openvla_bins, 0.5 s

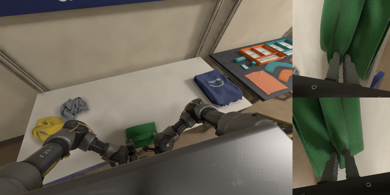R 58 265 731, -18 -17 97, -17 -97 -20, 15. L -103 296 707, -18 -17 97, 17 97 20, 9. Base. Head -14 54. Camera 1604, 0 -58 -81

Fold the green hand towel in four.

128 129 126 126 128 128 59 129 129 127 127 128 128 60 128 128 128 128 128
